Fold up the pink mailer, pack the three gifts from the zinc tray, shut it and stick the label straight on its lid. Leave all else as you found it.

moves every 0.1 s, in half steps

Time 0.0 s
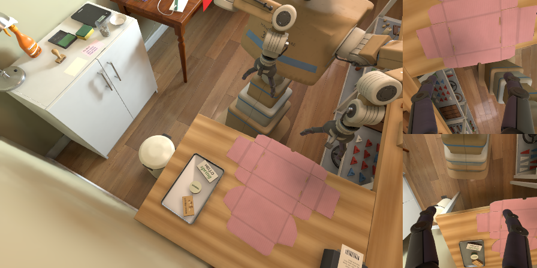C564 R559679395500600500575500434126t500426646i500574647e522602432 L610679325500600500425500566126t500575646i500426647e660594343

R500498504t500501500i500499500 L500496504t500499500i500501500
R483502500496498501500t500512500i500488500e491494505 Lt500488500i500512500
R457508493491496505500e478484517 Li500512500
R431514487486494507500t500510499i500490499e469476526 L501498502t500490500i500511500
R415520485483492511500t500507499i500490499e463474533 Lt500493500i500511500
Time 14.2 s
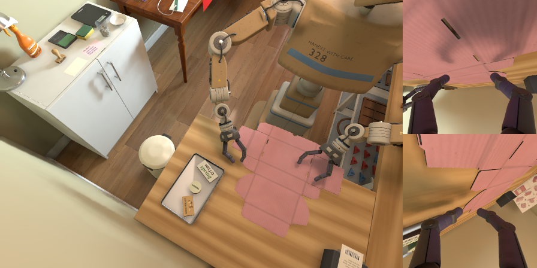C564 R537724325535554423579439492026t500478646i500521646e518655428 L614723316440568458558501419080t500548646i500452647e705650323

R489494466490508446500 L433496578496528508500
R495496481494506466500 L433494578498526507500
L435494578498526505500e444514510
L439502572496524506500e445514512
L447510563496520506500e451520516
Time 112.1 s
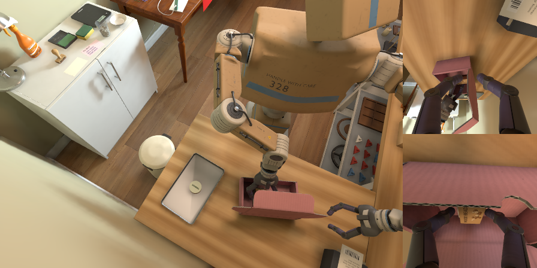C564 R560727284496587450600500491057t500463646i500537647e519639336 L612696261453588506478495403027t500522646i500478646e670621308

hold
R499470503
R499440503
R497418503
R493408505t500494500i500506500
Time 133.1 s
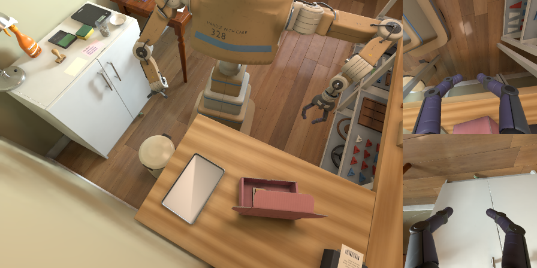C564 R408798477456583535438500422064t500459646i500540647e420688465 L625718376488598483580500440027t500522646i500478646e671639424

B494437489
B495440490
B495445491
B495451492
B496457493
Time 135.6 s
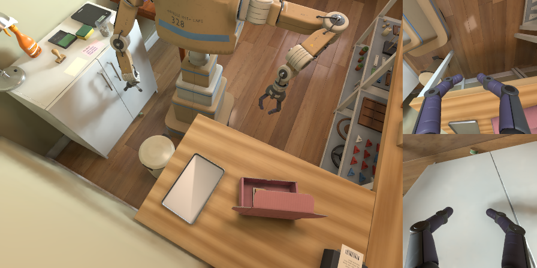C564 R366807498458583537434500425064t500459646i500540647e389695485 L578719390487598484577500436027t500522646i500478646e626639434

R501514502e493518511 L501514502e499514496
R499522503e492526512 L501520502e499520498
R499528503e493530511 L499524503e499524498
R498534501e493538511 L499532503e499532496
R500538500e495542508 L498538501e499538496
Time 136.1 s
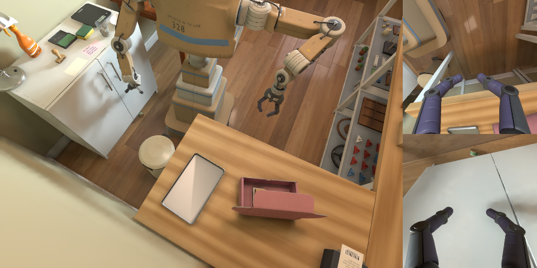C564 R366814498458583537434500425064t500459646i500540647e388703488 L578726390487598484577500436027t500522646i500478646e626644434

R501544502e500546506 L499542503e499540496
R499550503e507550506 L501548502e499540496
R499548503e507550506 L501548502500500500500e499540496
R501544502e500544506 L499542503e499540496
R500538500e494542507 L499536503e499538498
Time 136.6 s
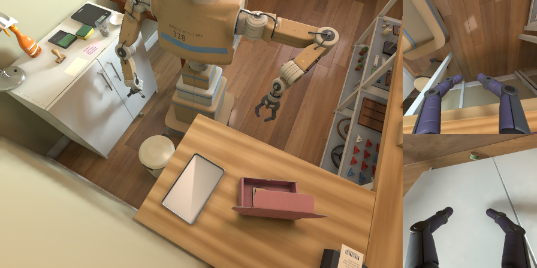C564 R366827498458583537434500425064t500459646i500540647e389716490 L578739390487598484577500436027t500522646i500478646e626655433

R500538500e496542506 L501536502e499536498
R501538502e495540504 L501536502e499538496
R501538502e495542504 L501538502e499538496
R499540503e497542503 L499540503e499538496
R499540503e498542505 L499538503e499538496
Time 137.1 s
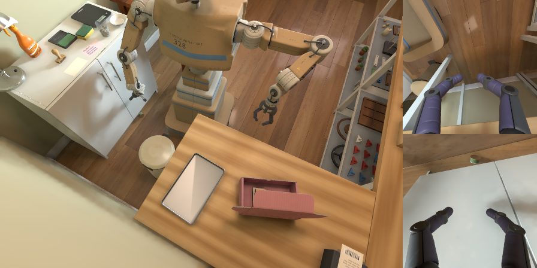C564 R366838498458583537434500425064t500459646i500540647e387727491 L578750390487598484577500436027t500522646i500478646e626665433

R501538502e496540506 L501534502500500500500e499538496
R501536502e495540504 L501534502e499536496
R501536502e495540504 L499536503e499536496
R498536501e495540504 L499536503e499536496
R499538503e497540503 L499536503e499536496
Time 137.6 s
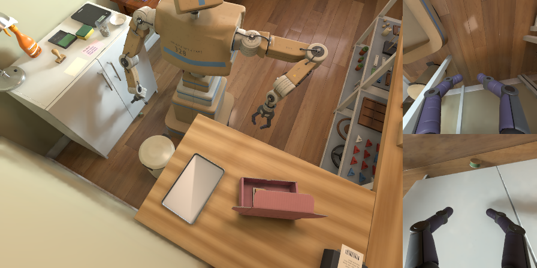C564 R366849498458583537434500425064t500459646i500540647e386738493 L578761390487598485577500436027t500522646i500478646e626675433

R501538502e497540503 L501536502e499534496
R502538499e497540503 L501536502e499534496
R500538500502500499500e497542503 L501536502e499536496
R499538503e495542504 L500536500e499538496
R501538502e491542505 L499536503e499538496
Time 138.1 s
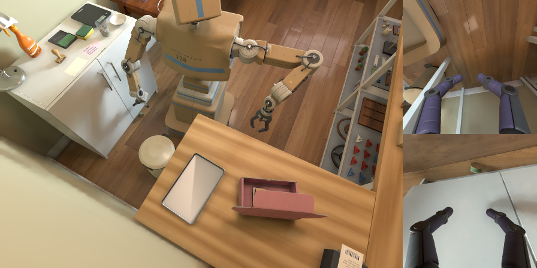C564 R366860499458582538434502425064t500459646i500540647e385749494 L578772390487598485577500436027t500522646i500478646e626685433

R500540500e493542505 L499538503e499538496
R500544500e497544503 L499544503e498540494
R500542500e496542506 L500540500e499538496
R501542502e496542506 L501540502e499538496
R501544502e497544503 L501542502e498538494
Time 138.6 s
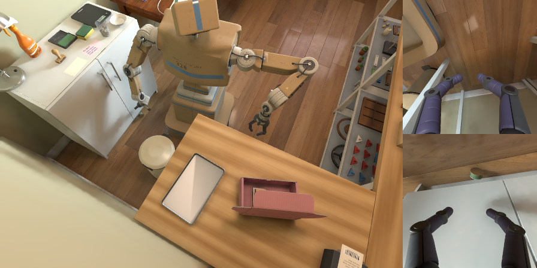C564 R366871499458582538434501425064t500459646i500540647e384761495 L578783390487598485577500436027t500522646i500478646e625695432

R500540500e493542505 L501538502500500500500e498536494
R500542500e496542506 L501540502e498536494
R499542503e498542505 L499542503e498536494
R501536502e493538505 L498536501e497532497
R500538500e493540505 L500536500e497532497
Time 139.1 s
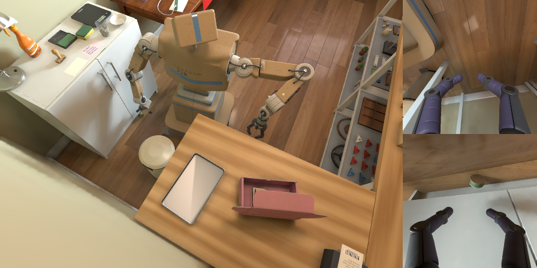C564 R366882499458582538434501425064t500459646i500540647e383773496 L578794390487598485577500436027t500522646i500478646e625704432

R500542500e498544505 L501540502e496534495
R500542500e498544505 L501542502e496532495
R499538498e496540506 L500536500e496530495
R499540498e496540506 L498536501e496530495
R498542501e496544506 L501540502e496530495
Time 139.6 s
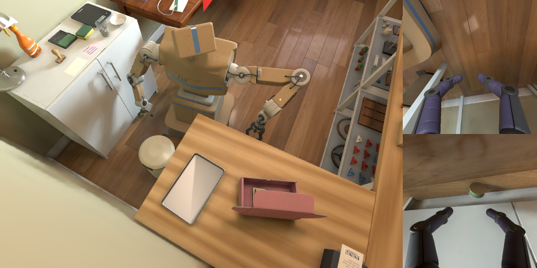C564 R366894498458582538434501425064t500459646i500540647e382785498 L578806390487598485577500436027t500522646i500478646e624713431

R500542500498500501500e496542508 L501540502e494530496
R500540500e497542510 L501538502e494528496
R499532498e493538511 L500530500e495524498
R499526498e490534514 L498526501e493520498
R499520498e496526512 L498520501e495512498
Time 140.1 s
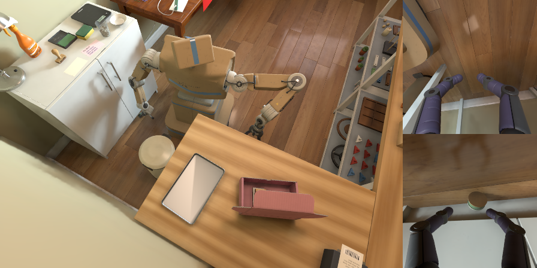C564 R366904498458583538434501425064t500459646i500540647e380796501 L578816390487598485577500436027t500522646i500478646e622719431

R499514498e502516510 L500512500498500501500e497504497
R500508500e505510507 Le497498497
R500504500498500501500e504504505
hold
hold
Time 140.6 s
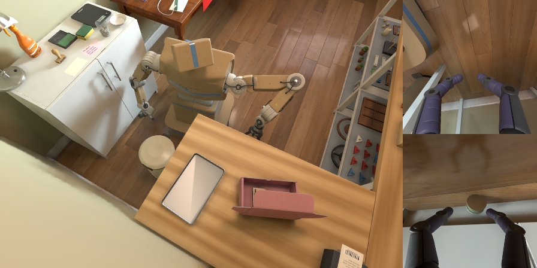C564 R366906498458583537434500425064t500459646i500540647e380798503 L578818389487598484577500436027t500522646i500478646e622719431

hold
hold
R503502501e507506508 L501502502e497498493
R503514503e521520528 L501516502e489490481
R502528506502498499500e530538540 L501528504502500499500e482490475
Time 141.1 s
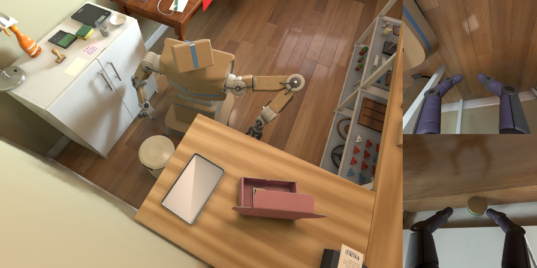C564 R366909498458583538434501425064t500459646i500540647e383800505 L578821390487598485577500436027t500522646i500478646e621718429

R499534503e534544539 L499532503e478496476
R497524499498500501500e533536530 L498522501498500501500e480494482
R498508494e529520521 L499506498e487488488
Re521508509 Le493492492
hold
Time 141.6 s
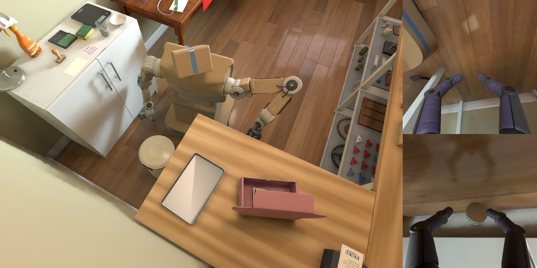C564 R366913497459583538434501425064t500459646i500540647e390808513 L578825389487598484577500436027t500522646i500478646e616715425

L501498502
hold
R496500500t500502500i500498500
R483504494501506502500t500501500i500499500
R472506489501510504500
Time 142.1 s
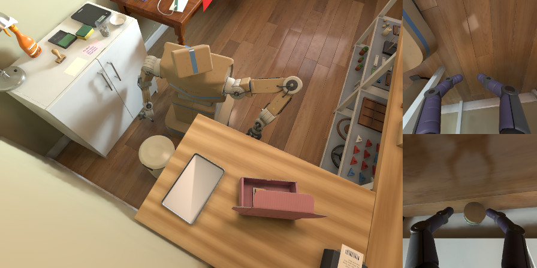C564 R364914496459582539432500427062t500460646i500539647e391808511 L578825390487598484577500436027t500522646i500478646e616715425

R473508495501508504500
R477510502501504502500
R483510511
R484508515498502501500
R485508516
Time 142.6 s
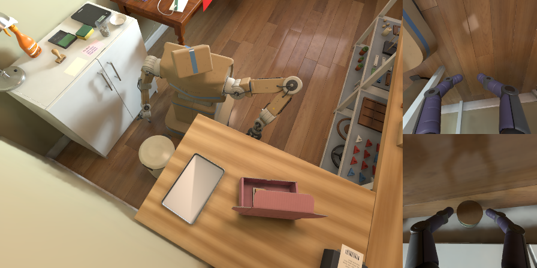C564 R358917498459582540429499430062t500460646i500539647e391810507 L578825390487598484577500436027t500522646i500478646e616715425

R487506516
R493502509
R497500503
hold
hold
Rt500505500i500495500
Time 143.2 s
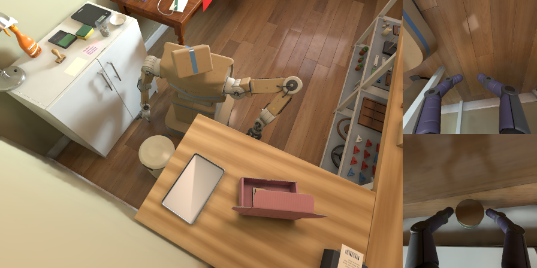C564 R357918500459582540429499430062t500460646i500539647e391810506 L578825390487598484577500436027t500522646i500478646e616715425

hold
Rt500505500i500495500
Rt500505500i500495500
Rt500505500i500495500
Rt500505500i500495500
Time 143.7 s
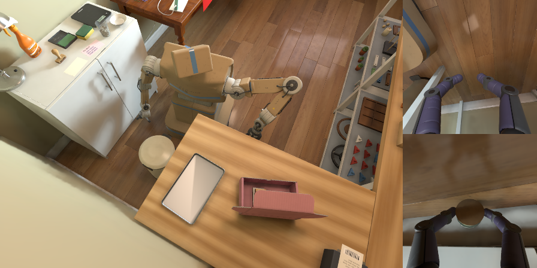C564 R357918500459582540429499430046t500468646i500532647e391810506 L578825390487598484577500436027t500522646i500478646e616715425

Rt500505500i500495500
Rt500503500i500495499
Rt500508498i500486496
Rt500514496i500478493
Rt500515495i500477493
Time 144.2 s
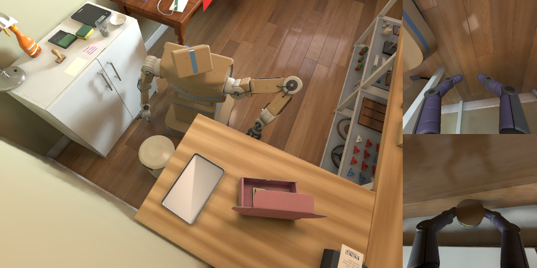C564 R357918500459582540429499429042t500471646i500529646e391810507 L578825390487598484577500436027t500522646i500478646e616715425

Rt500516495i500476493
hold
Rt500515496
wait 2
R509492490
R520484480
R524478474
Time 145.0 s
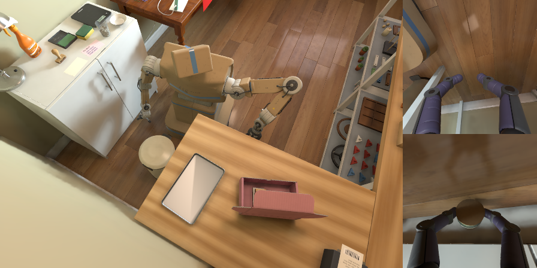C564 R358917498459582540429499429041t500471645i500529646e391809507 L578825390487598484577500436027t500522646i500478646e616715425

R524476474
R522472474
R520468480
R518468480
R515470484
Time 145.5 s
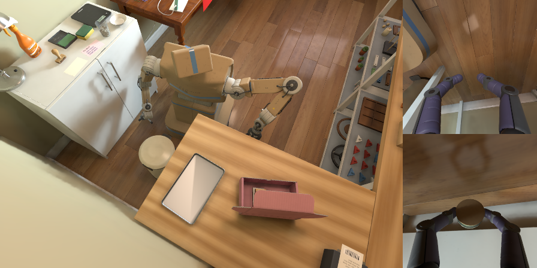C564 R365909491459582540429499429041t500471645i500529646e391808511 L578825390487598484577500436027t500522646i500478646e616715425

R509482490
hold
hold
R500498500
hold
B500505501
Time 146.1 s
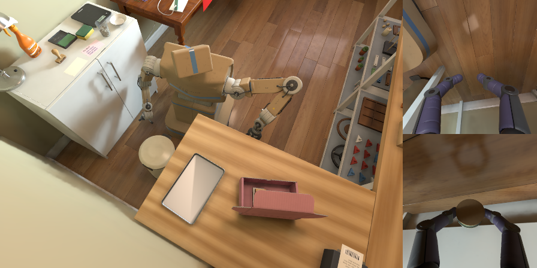C564 R366906490459582540429499430041t500471645i500529646e390808512 L578825390487598484577500436027t500522646i500478646e616715425

B499514502
B499525504
B498535506
B498544508
B498552509
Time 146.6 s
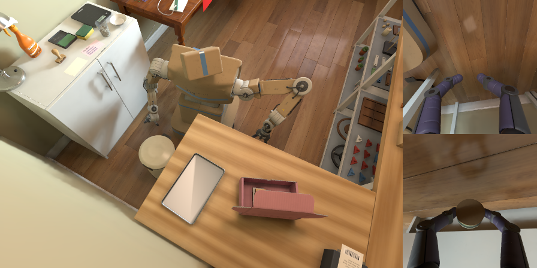C564 R380907483458582540430499428041t500471645i500529646e405808505 L594825387487598484578500438027t500522646i500478646e632715423

B497558509
B497563510
B497567512
B497567512
B496568511
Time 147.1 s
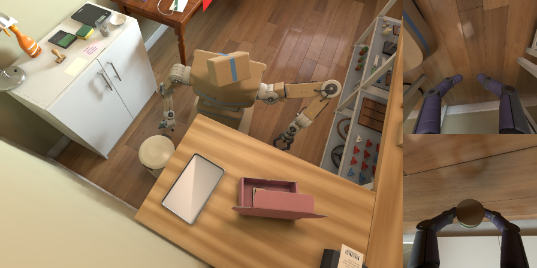C564 R414906469457582538433499426041t500471645i500529646e437808492 L631825381488598484581500441027t500522646i500478646e667715418

B496565511
B497561511
B497558510
B498551508
B498542507
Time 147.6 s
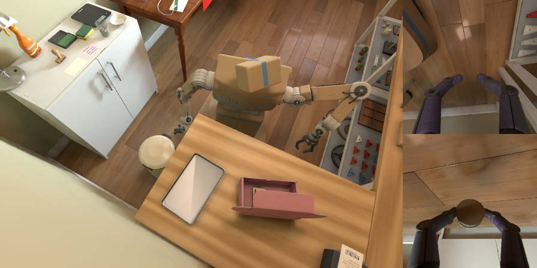C564 R446906457455582536436499423041t500471645i500529646e468808481 L667825377488598483583500444027t500522646i500478646e701715416

B498534506
B499525504
B500514502
hold
hold
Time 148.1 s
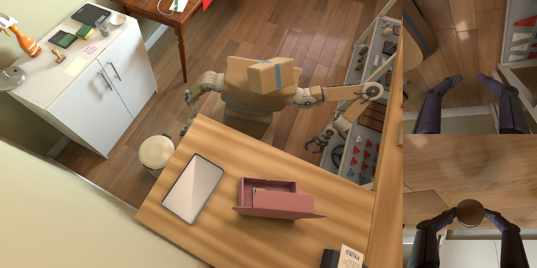C564 R457906453455582536437499422041t500471645i500529646e479808477 L679825376489598483583500445027t500522646i500478646e713715415

hold
hold
hold
R499494498 L500492500
R499486498e504490500 L500484500e502490499
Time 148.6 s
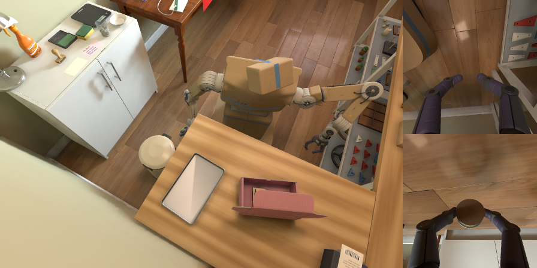C564 R457906452455582536437499422041t500471645i500529646e479808477 L679824376489598483583500445027t500522646i500478646e713715415

R499480498e506482500 L498476501e502484499
R499474498e506478500 L501472502e504480500
R500468500498500501500e507472502 L501468502498500501500e505478502
R500462500e507464502 L500460500e507472502
R502458499e507462502 L500456500e507468502
